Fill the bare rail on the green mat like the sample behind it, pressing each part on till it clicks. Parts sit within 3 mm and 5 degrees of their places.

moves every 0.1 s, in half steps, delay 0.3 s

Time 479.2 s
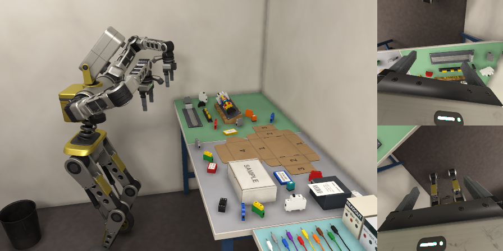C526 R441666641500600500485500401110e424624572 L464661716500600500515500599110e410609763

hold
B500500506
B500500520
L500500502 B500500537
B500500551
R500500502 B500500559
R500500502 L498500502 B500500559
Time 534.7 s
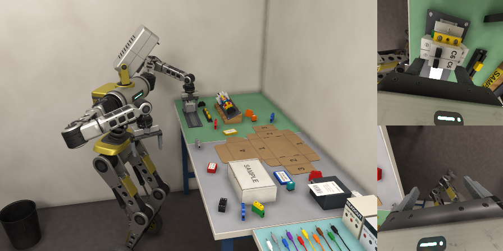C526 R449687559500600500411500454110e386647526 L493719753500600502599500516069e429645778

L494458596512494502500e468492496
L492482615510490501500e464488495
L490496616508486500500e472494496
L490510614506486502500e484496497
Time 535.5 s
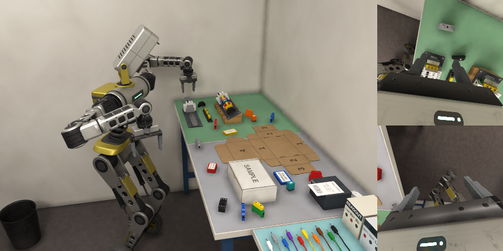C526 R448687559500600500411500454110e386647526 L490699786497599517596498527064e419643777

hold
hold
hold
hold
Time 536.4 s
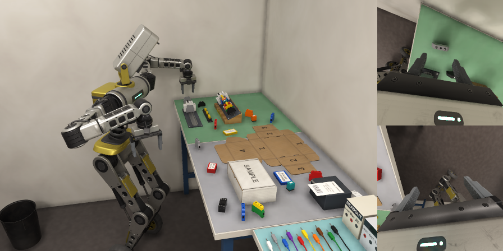C526 R448687559500600500411500454110e386647526 L489706796497599517596498529064e419644777

L499564502e510516503
L498548499
L500526500
L500508500
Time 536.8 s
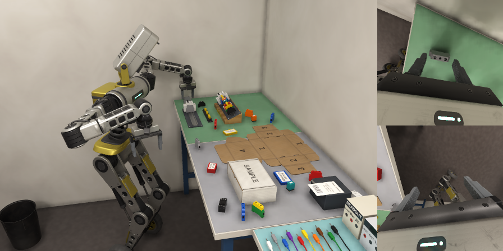C526 R449687559500600500411500454110e386647526 L488719800497598517596498529064e421645777

hold
L500500500500500500460
L500500500500500500460
L500500500500500500460
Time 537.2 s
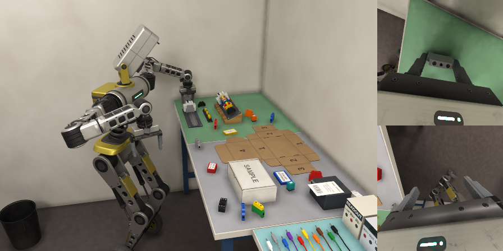C526 R449687559500600500411500454110e386647526 L488726800497598517596498529064e423647778

L500500500500500500490
L500500500500500500490
L500500500500500500490
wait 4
L500460500
L501416498
L501390490
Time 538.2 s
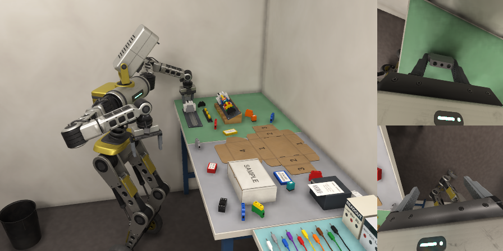C526 R449687559500600500411500454110e386647526 L488726800497598518596498529055e423647778

L501386477e485484495
L505398449500502500500e490492497
L507416421500506500500
L511448397499508502500
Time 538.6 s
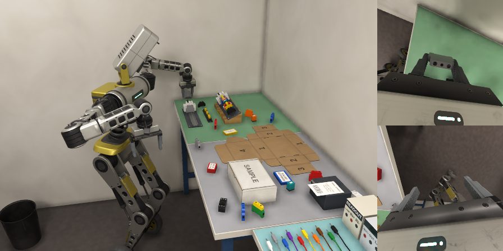C526 R448687559500600500411500454110e386647526 L488707798497598518596498529055e418643777

L512478380499510502500
L511494374500512500500
L511506374498512499500e546512506
L512534386498508501500
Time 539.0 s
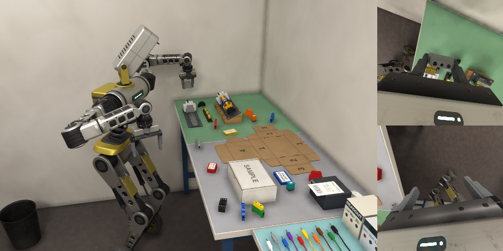C526 R448687559500600500411500454110e386647526 L490692779498598518597498525055e420641777

L510562407498506501500
L505574443
L501570475
L500542494
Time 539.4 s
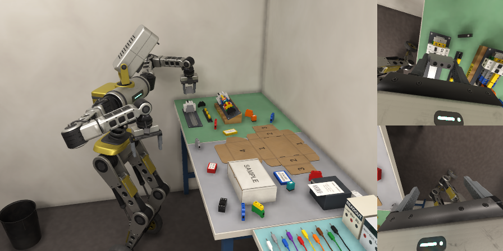C526 R448687559500600500411500454110e386647526 L493694757499598518598498518055e428643778

L501514498
hold
hold
L499518502504500501500
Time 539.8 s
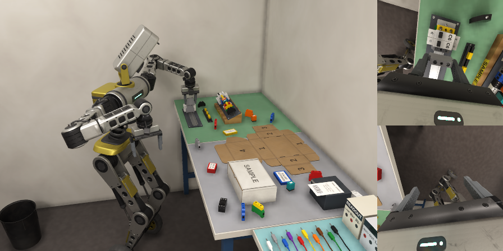C526 R449687559500600500411500454110e386647526 L494708749499598518599498517055e434643778

L499536502506500502500
L499546502
L499548504502500501500
L499540504
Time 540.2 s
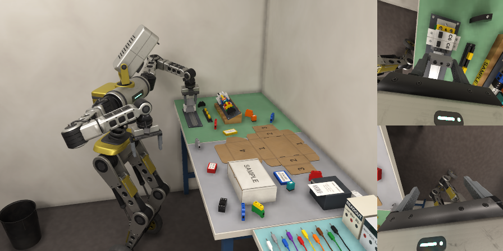C526 R448687559500600500411500454110e386647526 L494711749498598519599498517055e436643778

L501532502
L502526501
L500522500
L502524501
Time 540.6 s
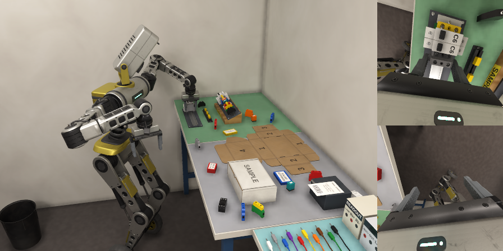C526 R449687559500600500411500454110e386647526 L493719750498598521599499517055e438643778

L502532501
hold
hold
hold
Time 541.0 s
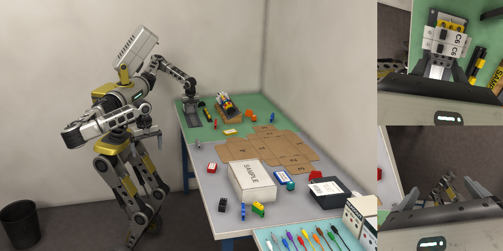C526 R448687558500600500411500454110e386647526 L493722750497598521599499517055e440643778

L500516500e496510501
L500500500e489506503
L500496500
hold
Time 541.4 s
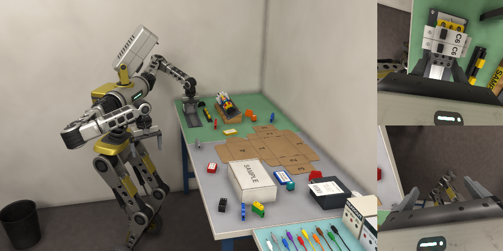C526 R448688558500600500411500454110e386647526 L493722750497598522599499517055e440644778

hold
hold
L500496500498500499514
hold
